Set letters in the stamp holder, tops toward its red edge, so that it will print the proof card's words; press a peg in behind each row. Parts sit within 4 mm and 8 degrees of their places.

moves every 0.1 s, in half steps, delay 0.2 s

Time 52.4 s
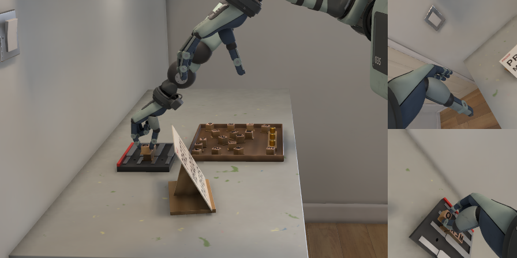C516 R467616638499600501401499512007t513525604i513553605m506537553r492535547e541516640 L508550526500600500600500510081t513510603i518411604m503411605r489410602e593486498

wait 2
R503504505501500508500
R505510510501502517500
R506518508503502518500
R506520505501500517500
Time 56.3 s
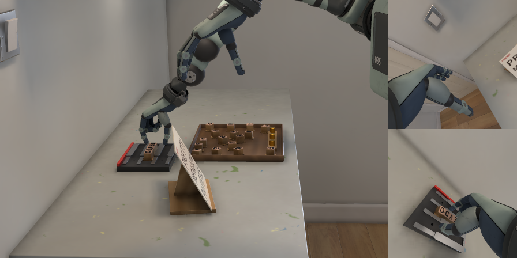C516 R475616646499600500407499537024t512514604i513565606m505536561r492534554e543513641 L508550526500600500600500510081t513510603i518411604m503411605r489410602e593486498

R584500513501592499500
R586500515501592499500
R584500513500592500500
R584500513500592500500
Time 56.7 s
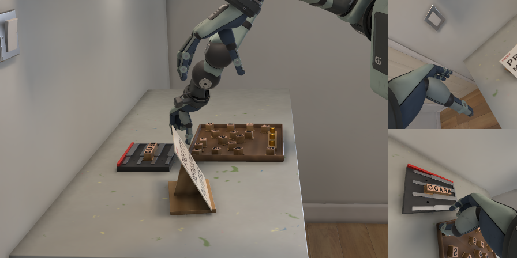C516 R492615648500600501448499586025t512514604i513565606m506537562r492534555e544511634 L508550526500600500600500510081t513510603i518411604m503411605r489410602e593486498

R586500515500592497500
R587504513500590497500
R584508513499590499500
R579510511499584499500
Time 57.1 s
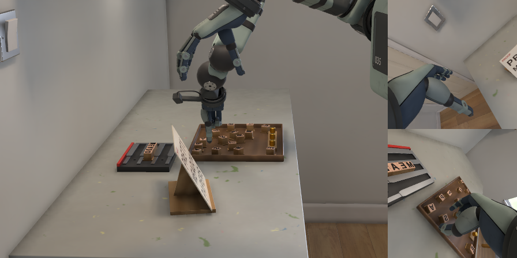C516 R510615651499600500513500599025t512514604i513565606m506537562r492534555e543513634 L507550526500600500600500510081t513510603i518411604m503411605r489410602e593486498

R569510510500574497500
R549510508500552497500
R527508505500530500500
R514504502500514500500
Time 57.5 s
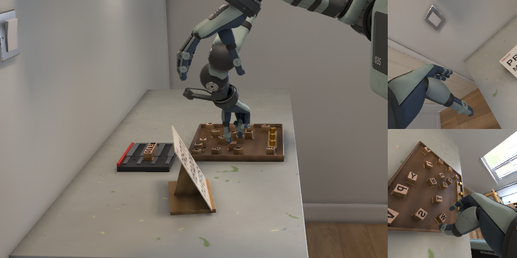C516 R526618653500600500568500573025t512514604i513565606m506537562r492534555e541516646 L508550526500600500600500510081t513510603i518411604m503411605r489410602e593486498

R510500501500506500500
hold
hold
hold
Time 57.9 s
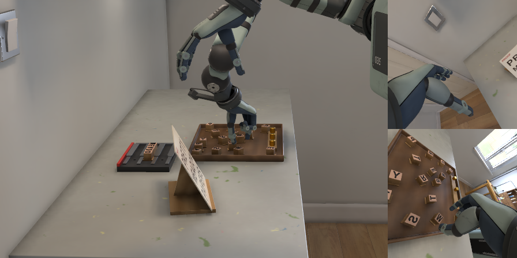C516 R528618653500600501573500568025t512514604i513565606m506537562r492534555e541516649 L508550526500600500600500510081t513510603i518411604m503411605r489410602e593486498

R497510503499504499500t500503500i500496500
R496522504500506500500t500505500i500495500
R497528503500504500500i500495500
R501526501t500504500i500494500
R503520500t500504500i500494500
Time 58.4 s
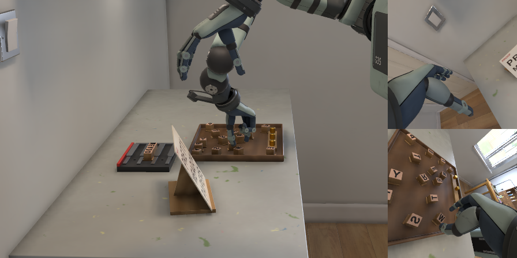C516 R527621654500600500574500567021t512516604i513562606m506537562r492534555e541519648 L508550526500600500600500510081t513510603i518411604m503411605r489410602e593486498

R503512500i500494500
Rt500504500i500494500
Rt500504500i500494500
R501500501t500504500i501494500
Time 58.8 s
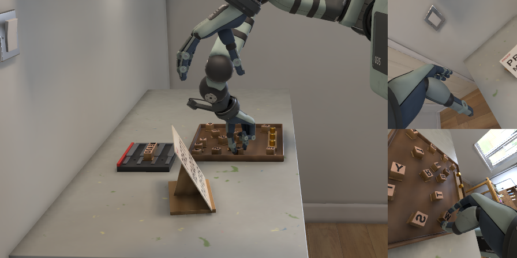C516 R527625654500600500575500566013t512520604i513555606m506537562r492534555e539522648 L507550526500600500600500510081t513510603i518411604m503411605r489410602e593486498

Rt500501500i500496499
Rt501507498i502492497m500500499r500500499
Rt501512497i502487495m500500497r500500497
Rt501515496i502486495
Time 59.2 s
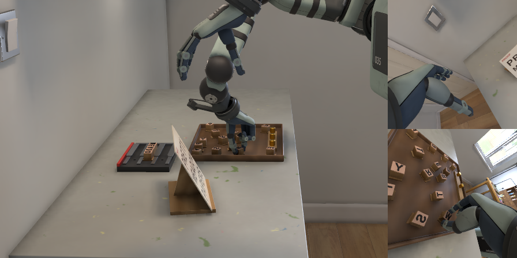C516 R527625654500600500575500566010t512522605i513551606m506537562r492534555e539523648 L508550526500600500600500510081t513510603i518411604m503411605r489410602e593486498

Rt501516496i502486495m500500497
Rt502515496m500500497r500500498
Rr500500498
R503494500m500500497r500500498
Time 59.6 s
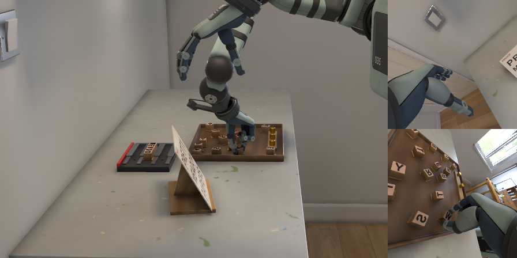C516 R527626654500600500575500566008t512523604i513550605m506537559r492534553e539523648 L507550526500600500600500510081t513510603i518411604m503411605r489410602e593486498

R503478500
R501458501m500500498r500500498
R499442501500496500500m500500498
R496438499500492500500
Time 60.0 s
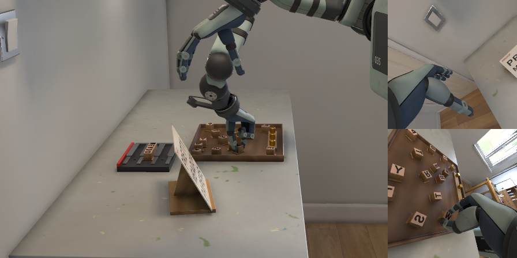C516 R527622654500600500575500566008t513523604i513550605m506537556r492534550e540521648 L507550526500600500600500510081t513510603i518411604m503411605r489410602e593486498

R481454494500476500500m500500498r500501498
R461474490500456500500
R440486484500434500500
R425490482500418500500
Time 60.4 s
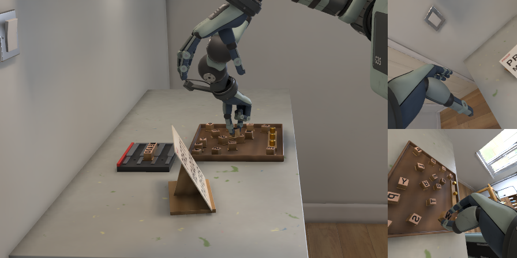C516 R524612653500600500565500576008t513523604i513550605m506537554r492534548e543512646 L508549526500600500600500510081t513510603i518411604m503411605r489410602e593486498

R421492478500412500500r500501499
R421494478500410500500
R419498479499408501500
R418502481499408501500
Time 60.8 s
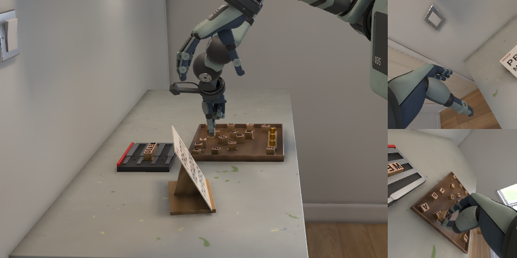C516 R505610648501600501502499600008t513523604i513550605m506537553r492536547e545510632 L507550526500600500600500510081t513510603i518411604m503411605r489410602e593486498

R418506481500408503500
R418510481499408501500
R418512478499408501500
R419516479497408503500
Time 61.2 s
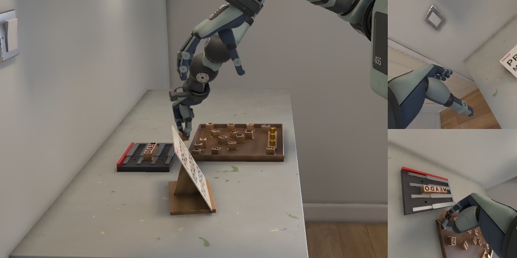C516 R489610644501600501445499583008t513523604i513550605m506537553r492536547e546509630 L508550526500600500600500510081t513510603i518411604m503411605r489410602e593486498

R425518482497416503500
R435518485499426501500
R455516490499448501500
R476512494497470500500
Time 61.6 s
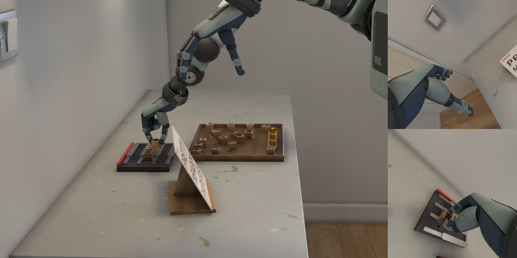C516 R472614640500600502406499533008t513523604i513550605m506537553r492536547e543512636 L507550526500600500600500510081t513510603i518411604m503411605r489410602e593486498

R490506499497486500500
R497502500499494501500
R500500500499498501500
R501500501
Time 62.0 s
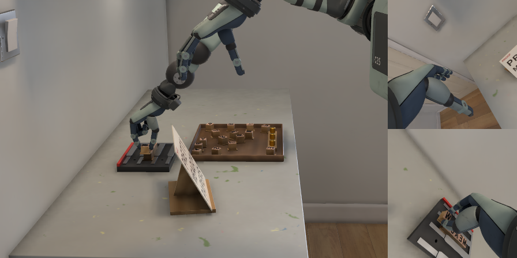C516 R466616639499600501401499513008t513523604i513550605m506537553r492536547e541517640 L507550526500600500600500510081t513510603i518411604m503411605r489410602e593486498

hold
hold
hold
R503506505502502507500
R505512510501506514500
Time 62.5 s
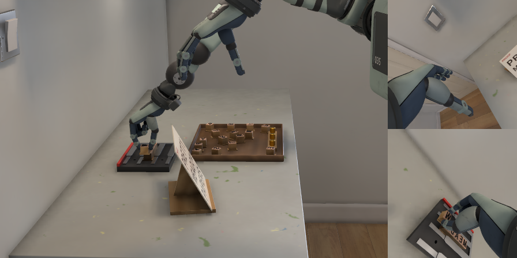C516 R466616639499600501401499512008t513523604i513550605m506537553r492536547e541517640 L507550526500600500600500510081t513510603i518411604m503411605r489410602e593486498

R506518508501506517500
R505518507503502518500
R505514510
R507508519
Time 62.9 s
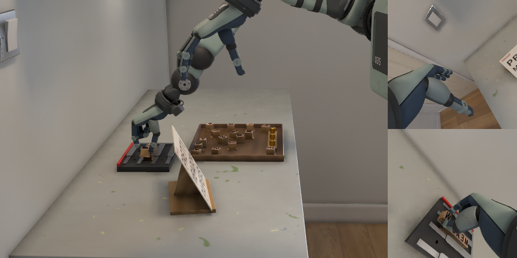C516 R466619640491600502402491515008t513523604i513550605m506537553r492536547e540519640 L508550526500600500600500510081t513510603i518411604m503411605r489410602e593486498

R505502528
R505502531
R504504520
R503506508
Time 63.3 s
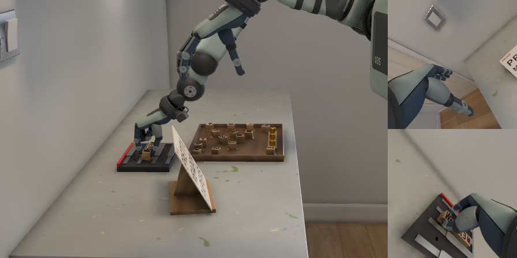C516 R467621644486599503402486515008t513523604i513550605m506537553r492536547e540520642 L507550526500600500600500510081t513510603i518411604m503411605r489410602e593486498

R506504500
R508500499
R507498498500500494500
R504500498499500489500
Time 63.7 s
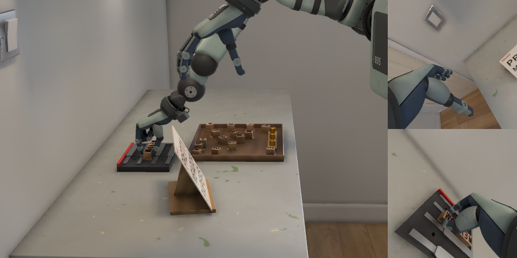C516 R467623646486599503402486515008t513523604i513550605m506537553r492536547e540521643 L507550526500600500600500510081t513510603i518411604m503411605r489410602e593486498

R500502500497500482500
R499504499496500480500
R499502499498500487500
R500502500
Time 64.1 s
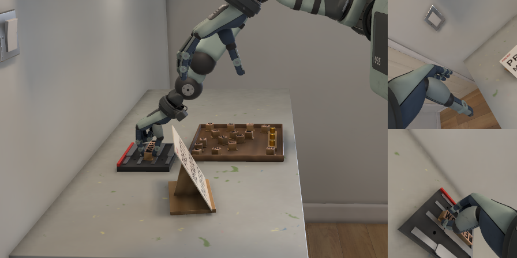C516 R468623646494600502401494515008t513523604i513551606m506537553r492536547e540521643 L507550526500600500600500510081t513510603i518411604m503411605r489410602e593486498

R500502500
hold
hold
R501500501t502511497i502489497
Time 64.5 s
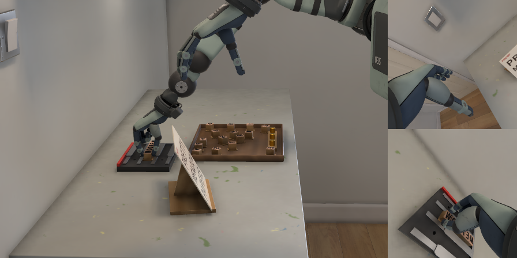C516 R467623646500600501401500515008t513523604i513551605m506537553r492536547e539522644 L508549526500600500600500510081t513510603i518411604m503411605r489410602e593486498

Rt501504499i501496499
Rt500499500i500501500
R500498500
Rt500499500
R501496499i500501500
R505496488500496500500t500497500i499503500
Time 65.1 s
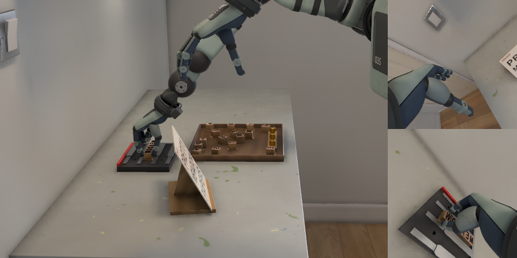C516 R467623646500600501401500515011t513522604i513552606m506537553r492536547e539522644 L507550526500600500600500510081t513510603i518411604m503411605r489410602e593486498

R506498476497494500500t500494500i499508500m500500502r500499503
R504500471t500496500m500500504r500498505
R501500474500498500500t500499500i500504500m500498505r500498505
R499498486m499499506r500499505
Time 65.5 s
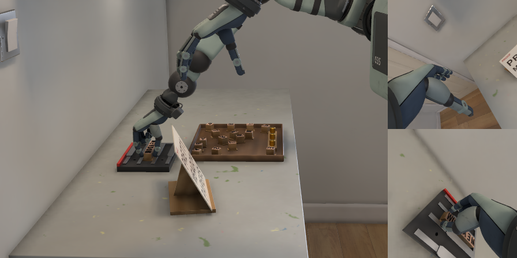C516 R468623643500600500401500513015t512519604i512556606m506537553r492536547e539521643 L507550526500600500600500510081t513510603i518411604m503411605r489410602e593486498

R501498496t500502500m499500505r500500504
hold
Rr500500502
Rm500500501
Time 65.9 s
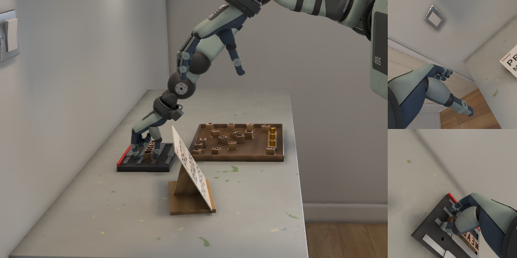C516 R467623639500600500401500512018t512518604i512560606m505536560r492534554e539522641 L507550526500600500600500510081t513510603i518411604m503411605r489410602e593486498

hold
Rt500503500i500494499m500500501
R500500500t500505500i500493499
Ri500493500
R503500500t500504500i500495500
R503500500t500504500i501495500
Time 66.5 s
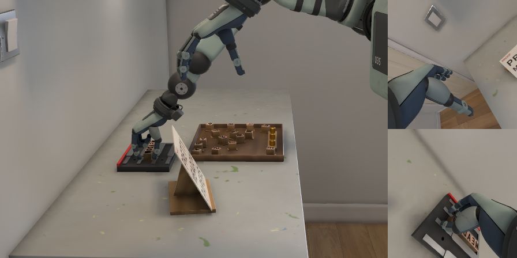C516 R467623639500600500401500512013t513521604i513556605m505536562r492534555e539522641 L507550526500600500600500510081t513510603i518411604m503411605r489410602e593486498

R503500500t500504500i501494500
Rt500504500i501495500
R503500503t500505500i500495500
R503500505t500505500i501494500
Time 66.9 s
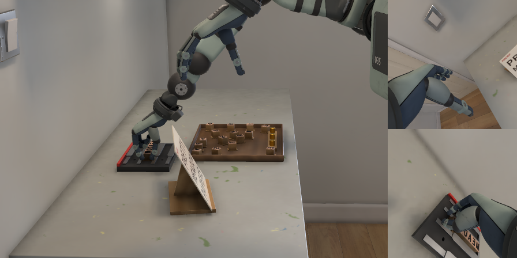C516 R467624639500600500401500512005t513526604i513550606m505536562r492534555e539522641 L507550526500600500600500510081t513510603i518411604m503411605r489410602e593486498

R502500507t500505500
R504500511t500505500
R506500521t500505500
R506498524t500502499
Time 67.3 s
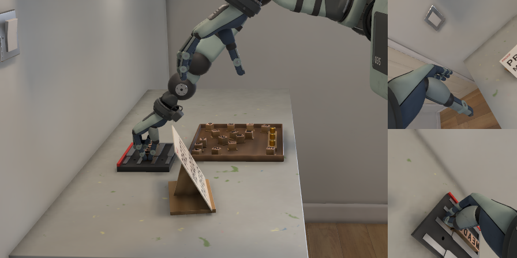C516 R467624640500600500401500512000t513531605i514543606m505536562r492534555e539522641 L507550526500600500600500510081t513510603i518411604m503411605r489410602e593486498

R503498521t500506498i500493498m500500499r500500499
R503498518t500505498i500494498m500500498r500500498
R504498517m500500497r500500497
R504498514
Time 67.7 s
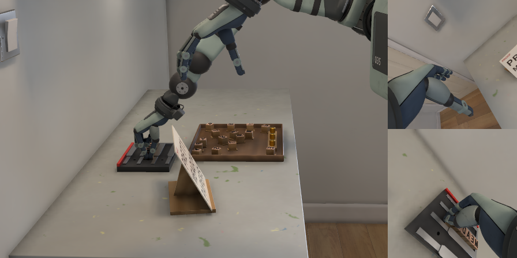C516 R468624644500600500401500512000t513533605i514543605m505536562r492534555e539522644 L508550526500600500600500510081t513510603i518411604m503411605r489410602e593486498

R502498510m500500498r500500498
R503498505m500500498r500501498
Rt500504498
R501498501t500509497i502490496
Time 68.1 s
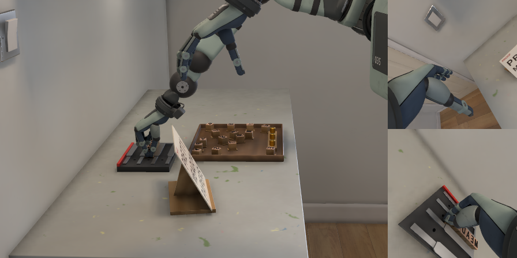C516 R468624647500600500401500512000t513534605i514542605m505536559r492534552e539522645 L507550526500600500600500510081t513510603i518411604m503411605r489410602e593486498

R501494499t501514495i503485494m500500498r500501499
R501492496m500500497r500500498
Rr500500498
R503498497t501512496i502491496m500500498r500500498
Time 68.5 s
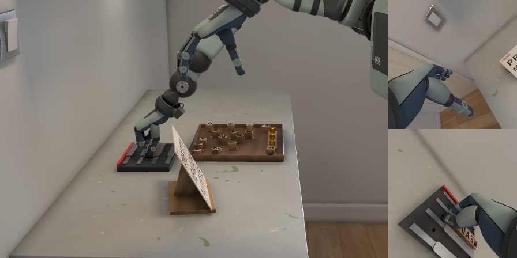C516 R468624647500600500401500512000t514534604i514541605m505536557r492535551e539522645 L507550526500600500600500510081t513510603i518411604m503411605r489410602e593486498

Rt500509497i501494498m500501499
Rt501513496i502491496m500501501r499500500
Rt502516494i502486494m500501500r500501500
Rm500500499r500501499
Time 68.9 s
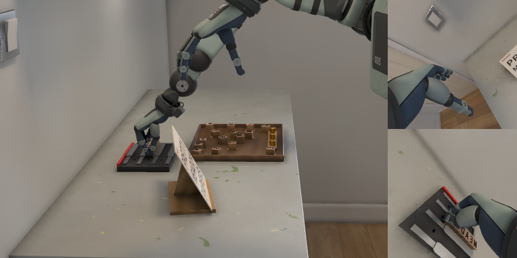C516 R468623646500600500401500512000t513534604i515542605m505537554r492535548e540521645 L507550526500600500600500510081t513510603i518411604m503411605r489410602e593486498

R501492501t502512496i501488495m500500499r500501500
R501480501t501498499i500503500m500499503r500499503
R504468501t501482500i499519501m500500505r500498506
R506462502500504500500t500477500i499523501m500500505r500498506
R512468508500512500500t500481500i499520500r500499504
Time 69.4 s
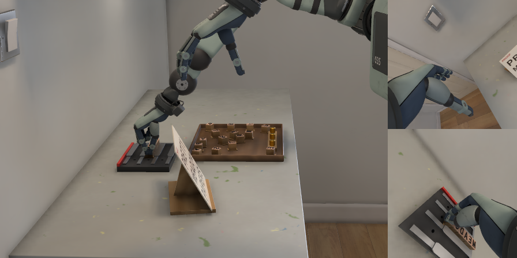C516 R468621646500600500401500512000t512534604i514542605m505537555r492536549e540520645 L507550526500600500600500510081t513510603i518411604m503411605r489410602e593486498

R522484514500524500500m500500502r500500502
R535496523500542500500m500500502r500500501
R549498532500560500500t500499500m500500503
R562498539500576500500
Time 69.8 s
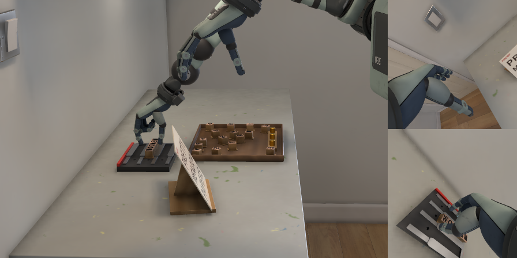C516 R470616648500600500402500521025t512514604i513565606m505537560r492534555e542514645 L508550526500600500600500510081t513510603i518411604m503411605r489410602e593486498

R572498548501588499500
R578498553501596499500t500501500i499499500
R580500555501598499500
R581502556501598499500i500499500
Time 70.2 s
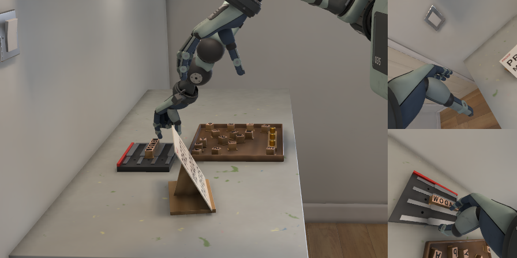C516 R483615656500600500427500568027t512513604i513566606m505537563r492534555e543511641 L508550526500600500600500510081t513510603i518411604m503411605r489410602e593486498

R581500556501600499500
R581500556501600499500
R581500553501600499500
R581500553499600499500
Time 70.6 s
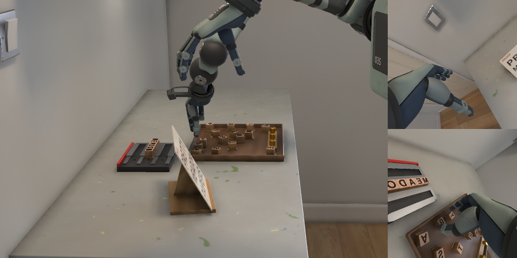C516 R502615669499600500501500600025t512513604i513565606m505537563r492534555e542514645 L507550526500600500600500510081t513510603i518411604m503411605r489410602e593486498

R580500555499598499500
R581500556499598499500
R580498555501598499500
R580498555501598499500
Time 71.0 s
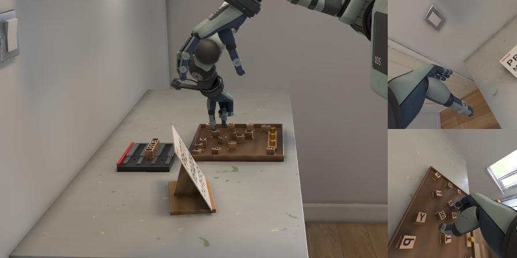C516 R517616679500600500561500579025t512513604i513565606m505537563r492534555e543516656 L507550526500600500600500510081t513510603i518411604m503411605r489410602e593486498

R580498555499598499500
R578500553499596499500
R575504551500592500500
R565506544500580500500
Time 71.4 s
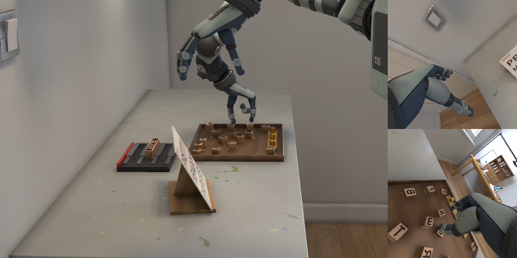C516 R534615690500600500599500517025t512513604i513565606m505537563r492534555e549519677 L507550526500600500600500510081t513510603i518411604m503411605r489410602e593486498

R555510535500566500500
R540510525500546500500
R523506513500528500500
R512502505501514499500
